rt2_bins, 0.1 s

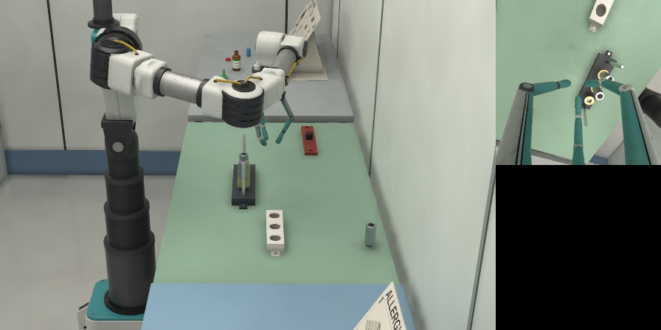R 449 -31 172, 0 0 -100, -99 13 0, 34, tips 0 -24 199, 20 12 198, -20 12 199. Base. Camera 381 -2106 1109, 0 90 -44, 100 0 0

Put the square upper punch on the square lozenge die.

0 139 115 125 128 128 122 201 128 128 128 128 128 128 128 128 128 128 128 128
